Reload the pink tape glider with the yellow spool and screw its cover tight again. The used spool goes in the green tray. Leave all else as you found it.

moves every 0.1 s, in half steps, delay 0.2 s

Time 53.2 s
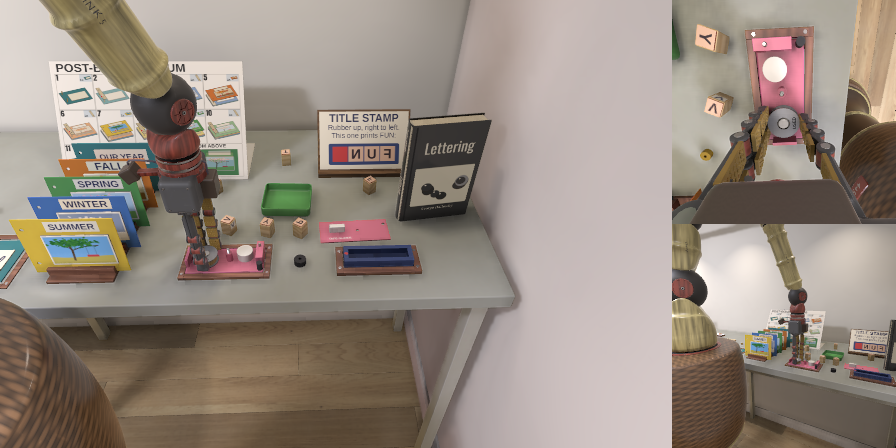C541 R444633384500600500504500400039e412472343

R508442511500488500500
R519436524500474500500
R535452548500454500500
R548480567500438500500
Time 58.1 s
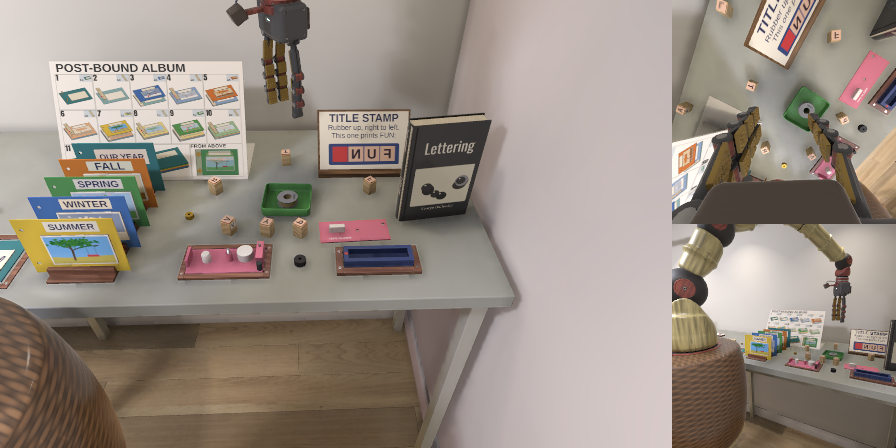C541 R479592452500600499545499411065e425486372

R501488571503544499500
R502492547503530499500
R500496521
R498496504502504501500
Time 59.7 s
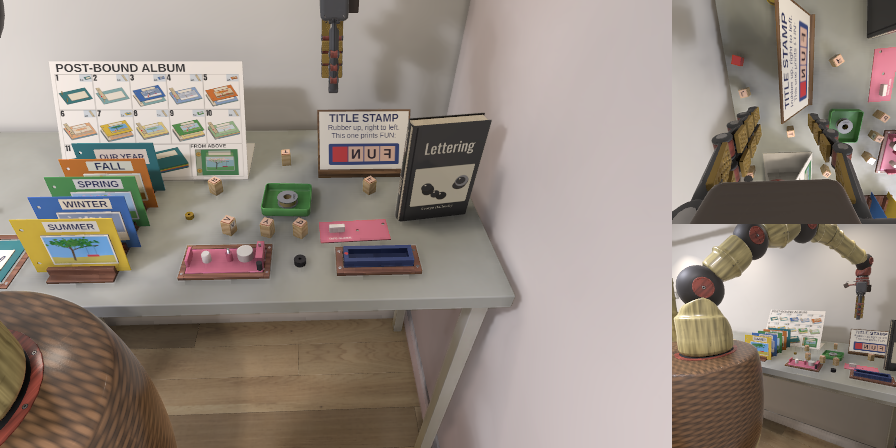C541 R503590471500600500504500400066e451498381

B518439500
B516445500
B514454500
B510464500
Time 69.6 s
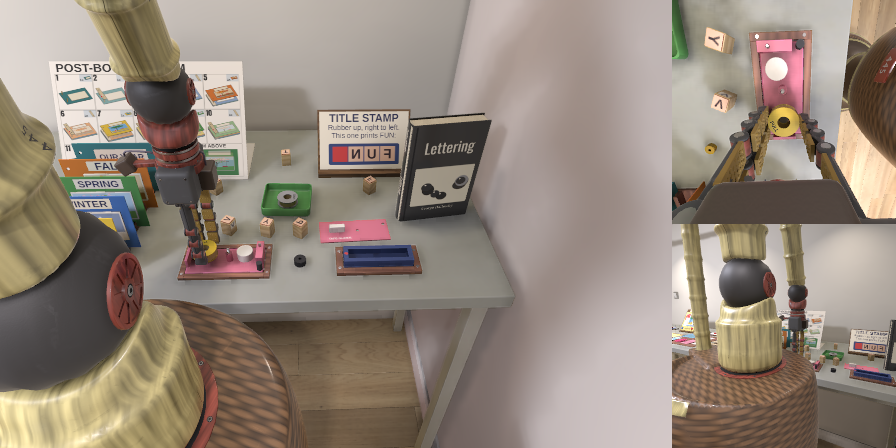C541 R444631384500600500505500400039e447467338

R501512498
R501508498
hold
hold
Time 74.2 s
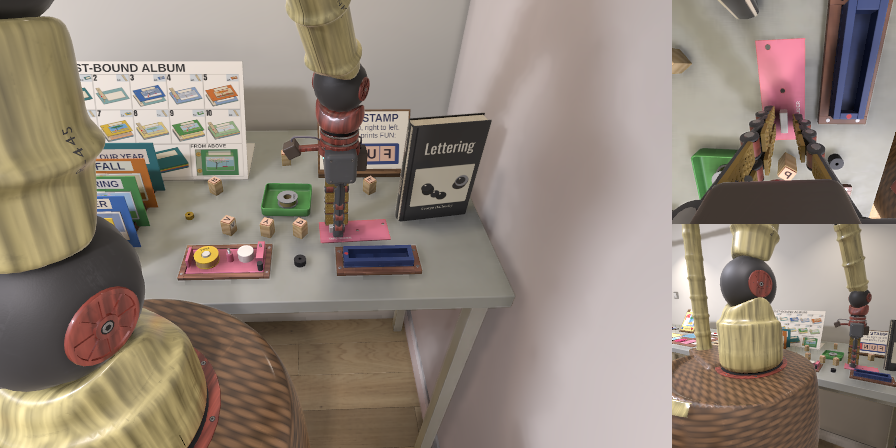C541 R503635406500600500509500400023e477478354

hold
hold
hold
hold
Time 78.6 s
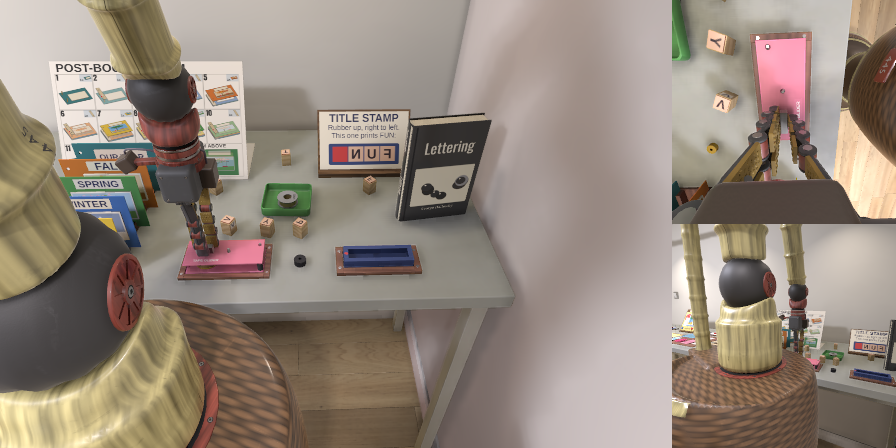C541 R445629384500600500505500400016e447466337

hold
R499496497
R499488497
R501476498502500501520
R506458497
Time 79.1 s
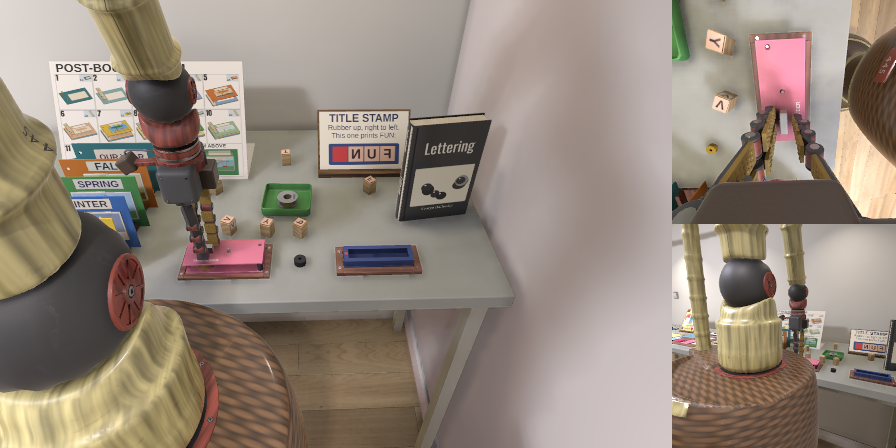C541 R444629384500600500505500400022e447466336

R515446497
R547458500500496500500
R583480501498492499500
R606494502498490499500
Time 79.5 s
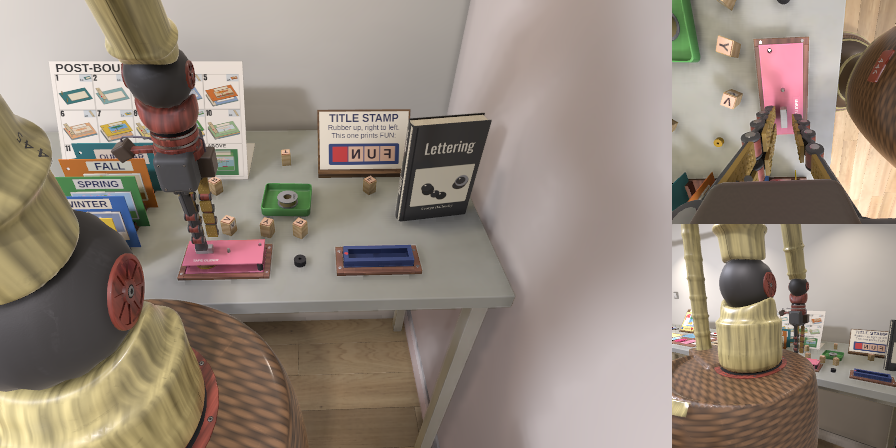C541 R446622384500600501505501400022e448463330

R607498503500490500500
R606498500501490498500
R605500499499490497500
R594514498499490497500
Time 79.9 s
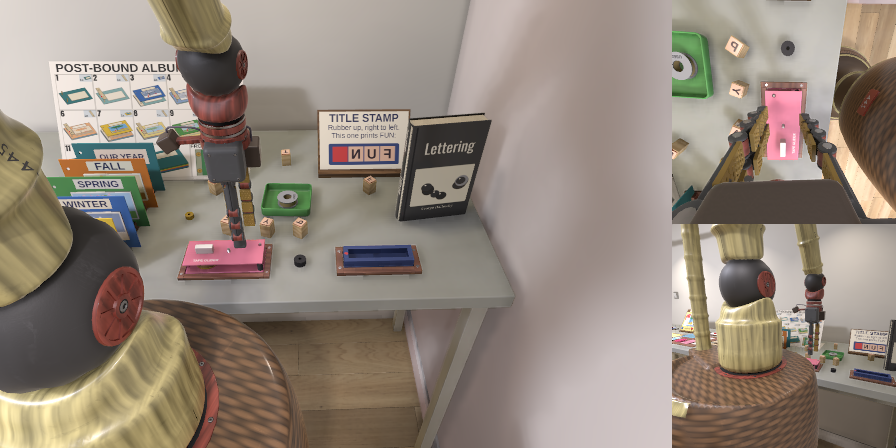C541 R464620385499600500511500401042e454462329

R575530499499492497500
R547534500500494496500
R523528499
R508516498501498498500
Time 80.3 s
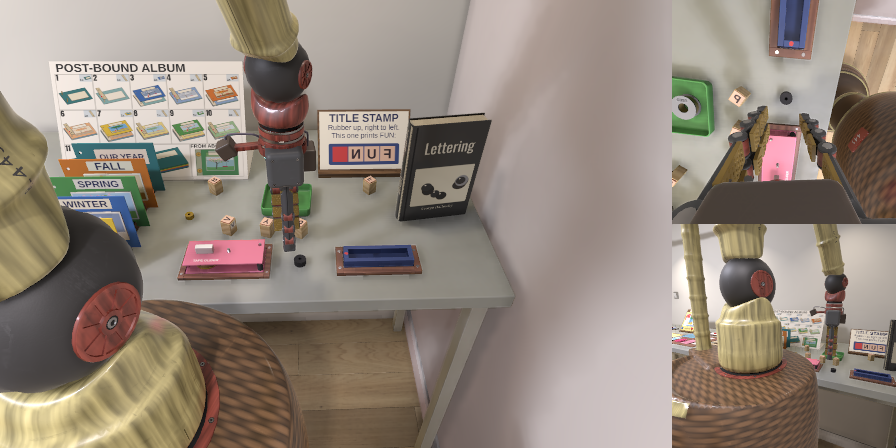C541 R484624385499600500518500402042e464466335

hold
hold
hold
R499508497501500498490
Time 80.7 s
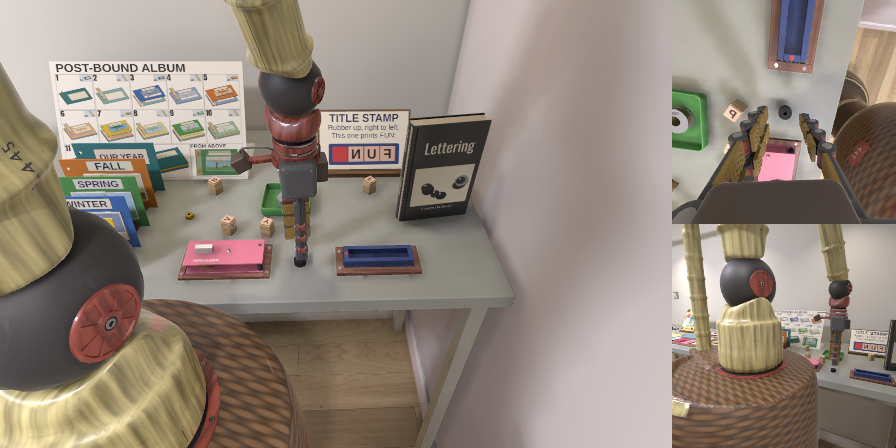C541 R486627385500600500519500402042e465467337

R500518496
R500528496
R501532498
R501528498500500500500
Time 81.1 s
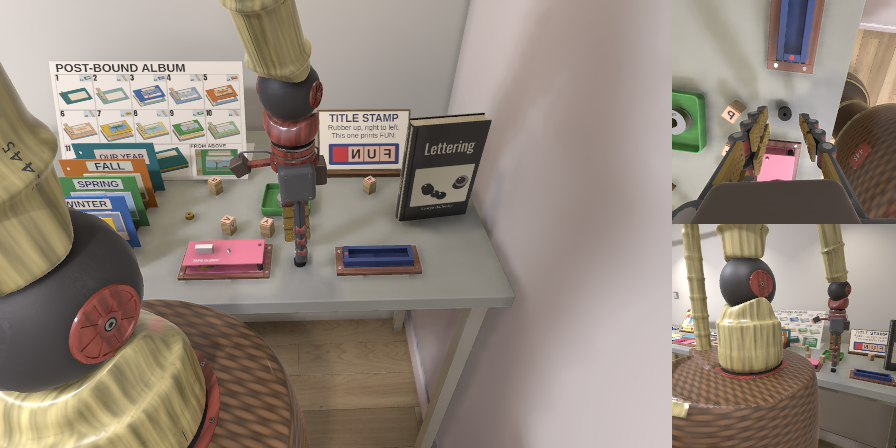C541 R486630385500600500519500402042e466469339

R499520497
hold
R500500496
hold
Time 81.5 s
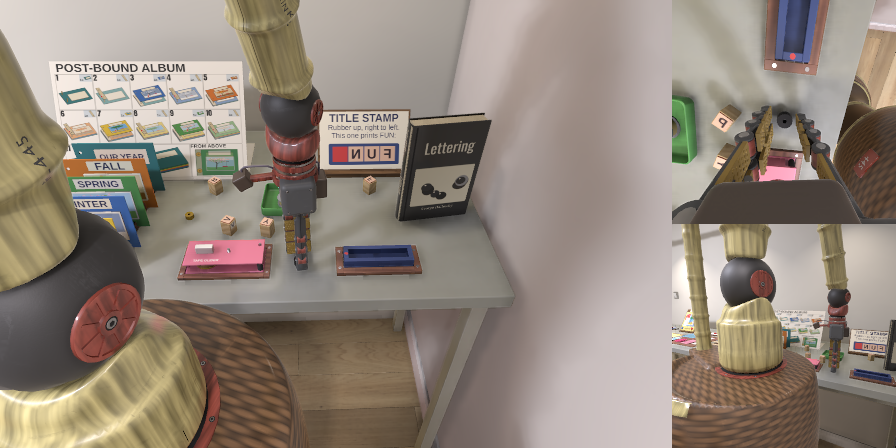C541 R486635385500600500519500402032e467471343

R501498498500500500479
hold
hold
hold
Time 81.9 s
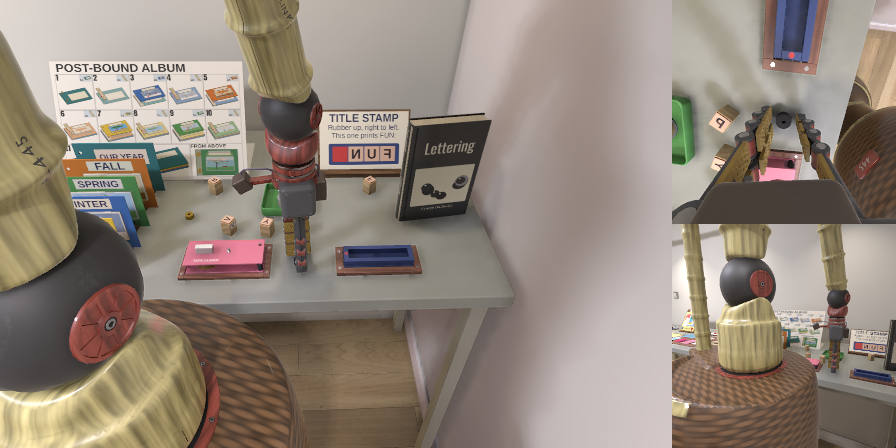C541 R486636385500600500519500402032e468472343

hold
hold
hold
hold
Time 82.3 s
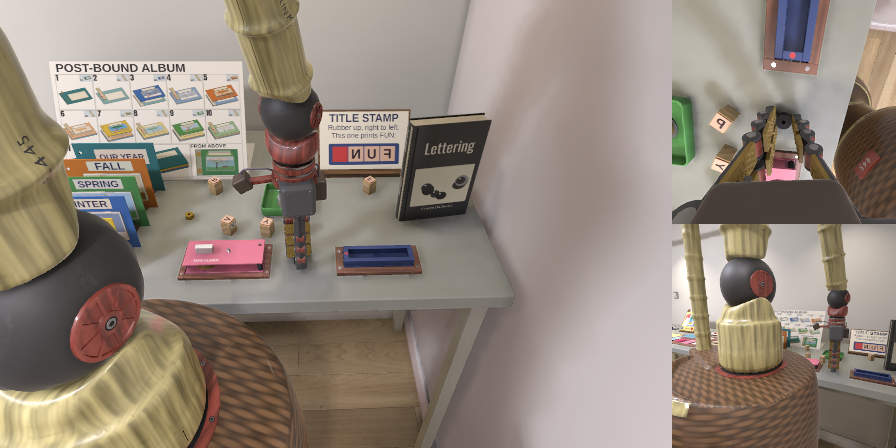C541 R486636385500600500519500402020e468472343

hold
hold
R501486498
R499470497
R499448497
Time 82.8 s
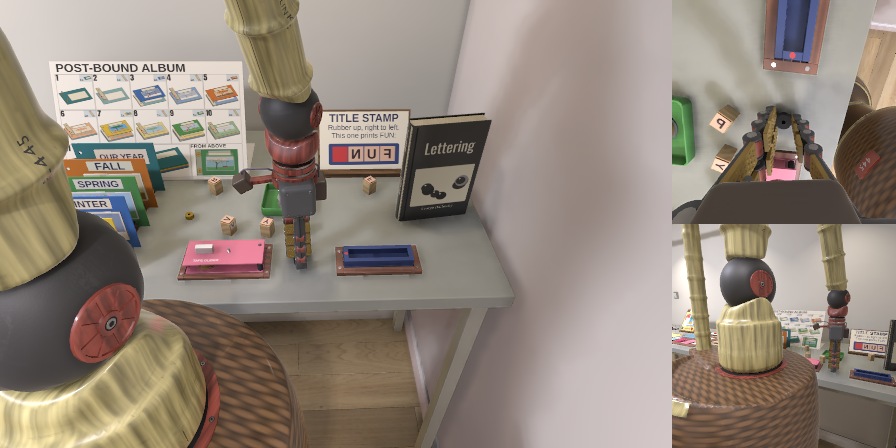C541 R486636385500600500519500402019e468472343

R495434497
R471432498500496500500
R440446497499490502500
R416470500499486502500
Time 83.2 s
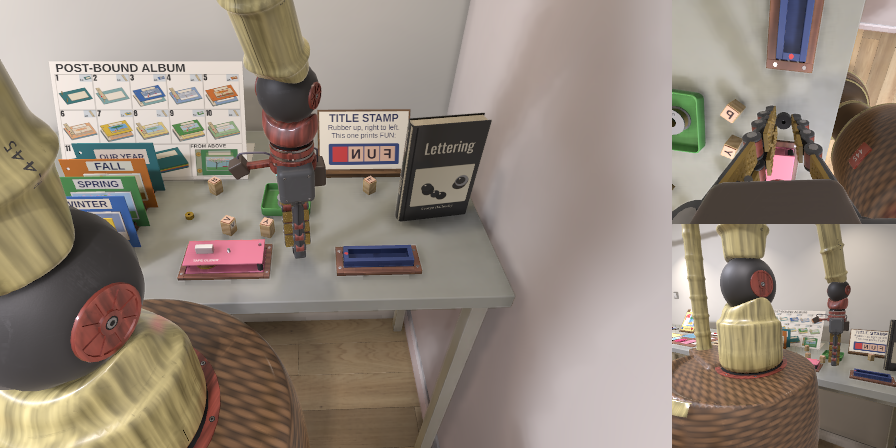C541 R485625385501600501520500402019e462465333

R404490501499486502500
R409504501499488502500
R421508499499488502500
R446514499501490503500
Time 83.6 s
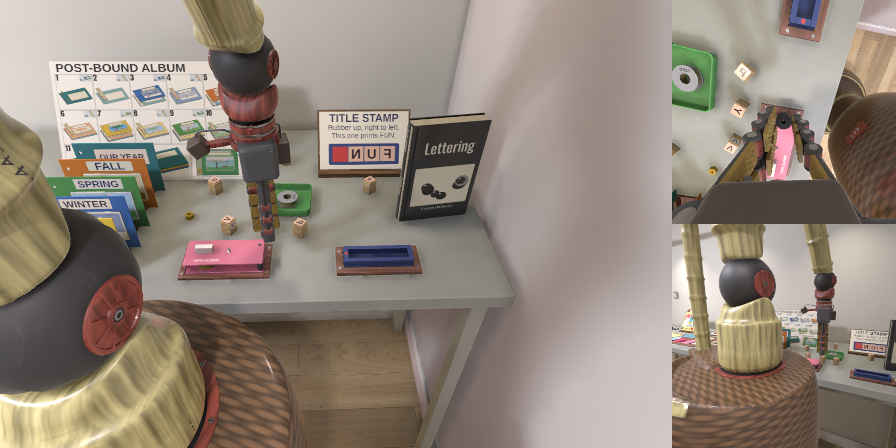C541 R468620385502600500528500404019e454462330

R470516497
R488512498501498503500
hold
hold
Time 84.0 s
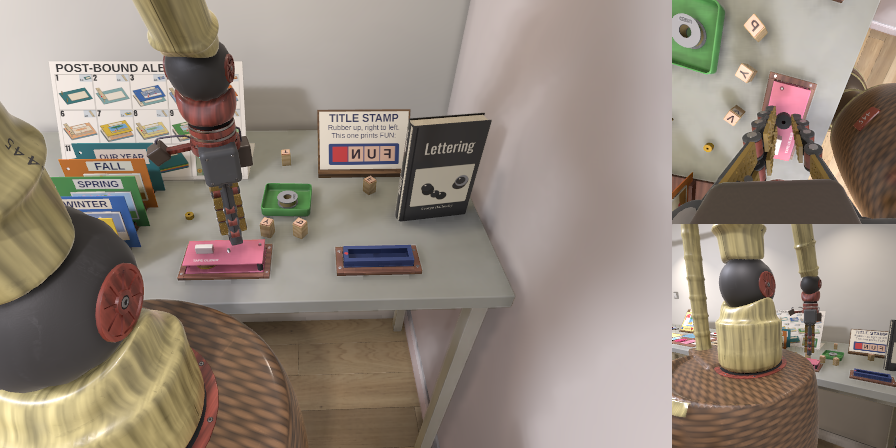C541 R458623385501600500534500406019e452463332

hold
R494504494
R488510493
R486516492
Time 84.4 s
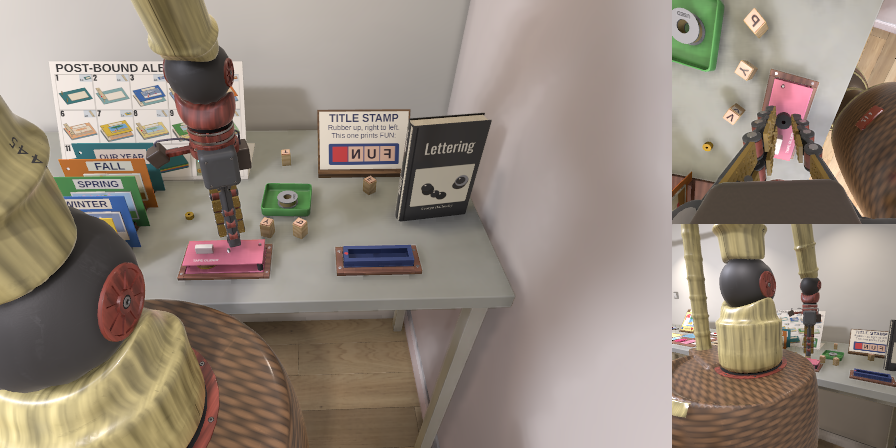C541 R457623385501600500534500406019e452464332

R489518494
R497516494
R500512496
hold
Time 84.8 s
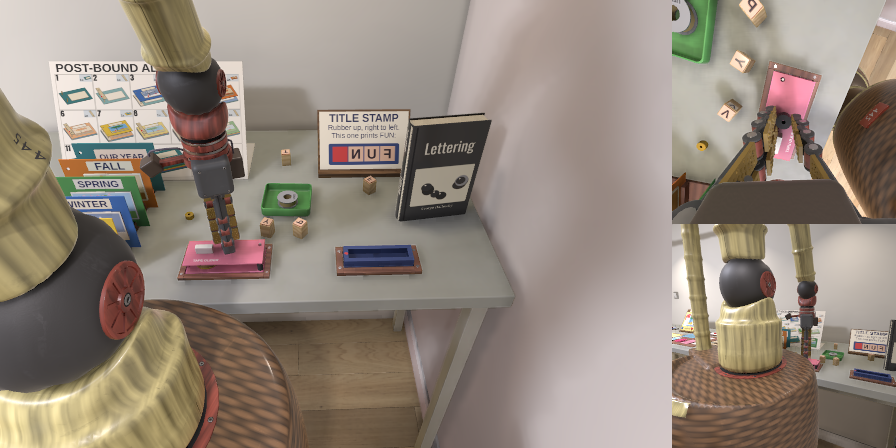C541 R455627385501600500534500406019e451465335

hold
R501500498499546502500
R501500498499592502500
R501500498502614501500
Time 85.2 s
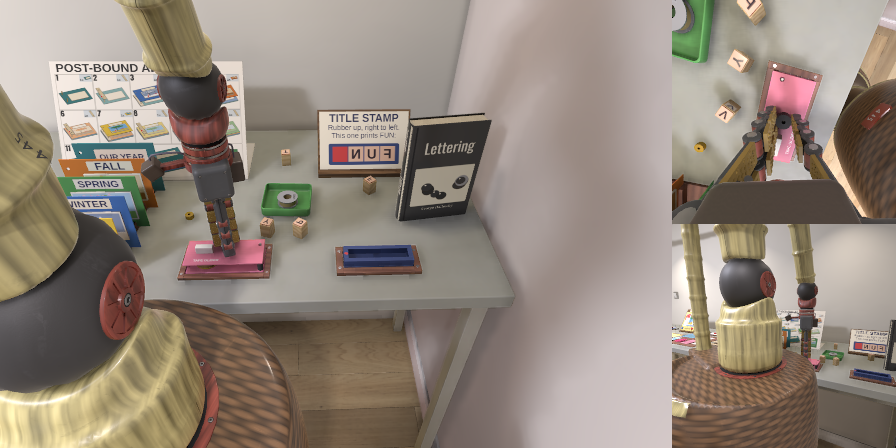C541 R455628385501600500532500405019e451466336

R500500496502614501500
R500500496502616501500
R502500496499610502510
R502500496500574500500
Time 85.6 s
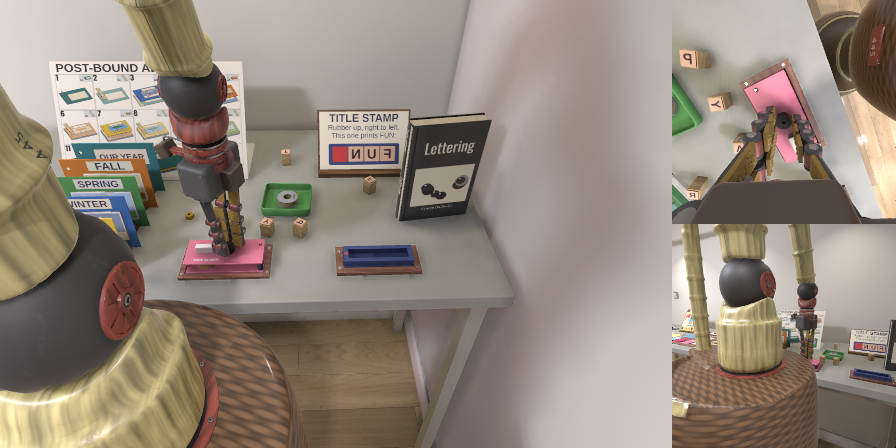C541 R455628385500600500446500416019e451466336

R502500496500536500500
hold
R502498496500496500500
R501496498502454501500
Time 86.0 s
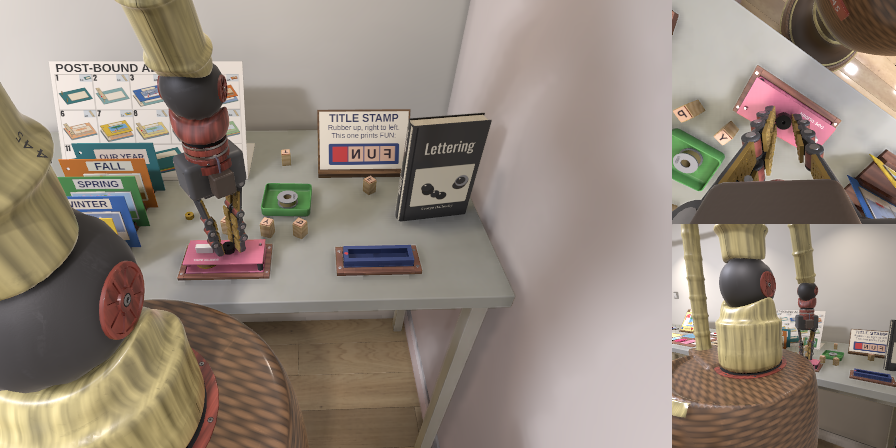C541 R455628385500600500421500439027e451466337

R499496497502412501500
R500498496500390500500
R502498496501386498500
R501498498501386498500
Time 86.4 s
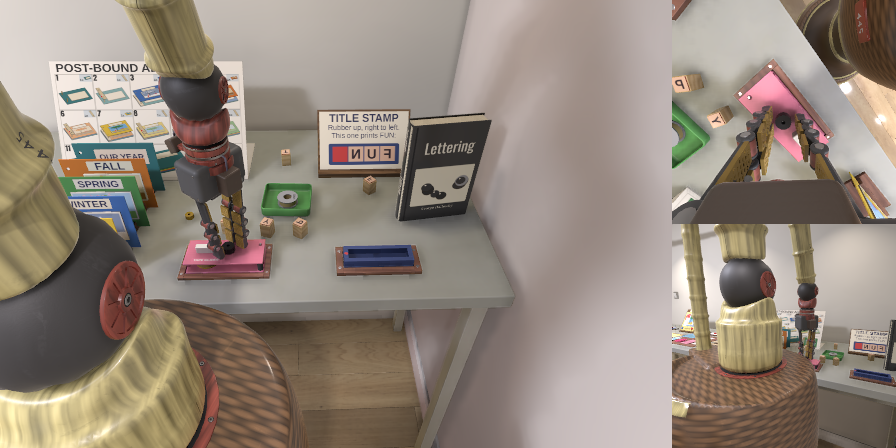C541 R455628384500600500461500408029e451466336

R501496498500392500485
R501494498500428500500
R501494498500466500500
hold
